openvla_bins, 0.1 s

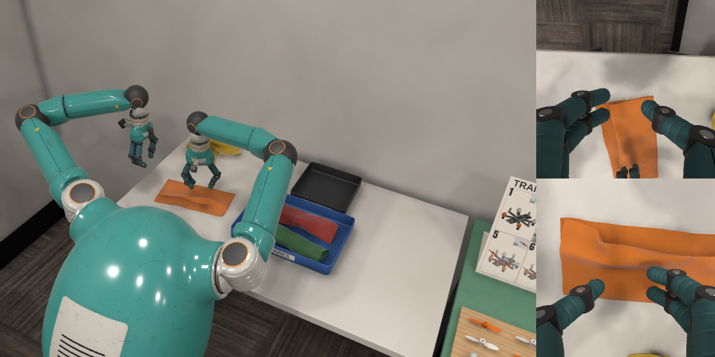R -218 17 1679, -5 77 63, -99 -11 6, 43, tips 0 -31 145, 12 30 146, -12 29 146. L -401 -66 1690, -3 75 66, 45 -57 69, 32, tips 0 25 145, 12 -24 147, -12 -24 147. Base. Camera 1163, 5 -77 -64

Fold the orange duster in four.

126 127 129 127 134 133 88 128 128 128 128 128 128 128 128 128 125 124 131 129 128 127 65 128 128 128 128 128 128 128 128 128 128 128 128
